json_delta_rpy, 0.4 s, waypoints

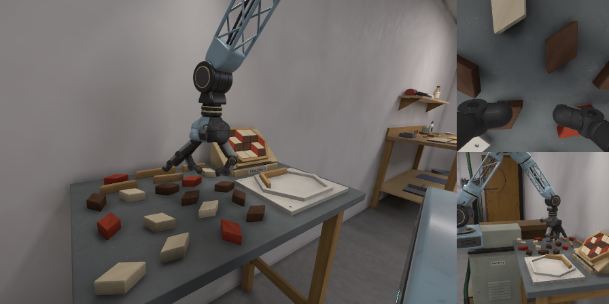R 648 -52 71, 1 -1 -100, 82 57 0, 41, tips 0 -33 158, 30 125 156, 0 31 160, -30 122 159. Base. Camera 183 343 295, 68 -69 -24, -70 -71 7

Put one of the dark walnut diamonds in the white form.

{"arm": {"position": {"x": 27.3, "y": 30.3, "z": -1.0}, "rotation": {"roll": 0.1, "pitch": 0.1, "yaw": 29.3}, "thumb": {"thumb_x": 0.0, "thumb_y": 0.3, "thumb_z": 0.5}, "index": {"index_x": 0.0, "index_y": 0.6, "index_z": -0.1}, "middle": {"middle_x": 0.0, "middle_y": 0.1, "middle_z": -0.1}, "ring": {"ring_x": 0.0, "ring_y": 3.4, "ring_z": -3.4}}}
